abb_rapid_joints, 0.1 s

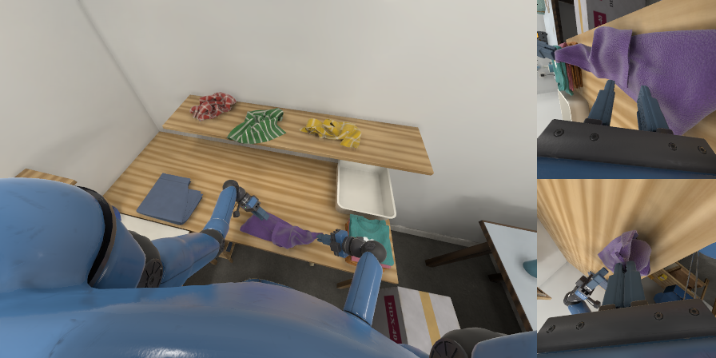R joints 18 -13 102 46 -86 -150, 398 -148 903, 27 67 -69, -67 -39 -64, 4. L joints 11 15 58 46 -99 -30, 451 129 861, -21 -76 -62, 16 59 -79, 34. Torso joints 801. Base. Camera 100 18 1716, 56 14 -82, 24 -97 0
T_ROB_R: MoveAbsJ [17.5,-13.1,101.7,46.1,-85.7,-149.8], vmax, fine, tool0;
T_ROB_R: g_MoveTo 4.4;
T_ROB_L: MoveAbsJ [11.2,15.4,57.8,45.6,-99.1,-29.5], vmax, fine, tool0;
T_ROB_L: g_MoveTo 34.1;
Set_torso [800.9];
Set_base [0.0,0.0,0.0];

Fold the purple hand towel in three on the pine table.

T_ROB_R: MoveAbsJ [17.5,-13.0,101.6,46.0,-85.7,-149.7], vmax, fine, tool0;
T_ROB_R: g_MoveTo 4.7;
T_ROB_L: MoveAbsJ [9.9,15.7,56.8,46.0,-97.7,-29.2], vmax, fine, tool0;
Set_base [0.1,0.0,0.0];
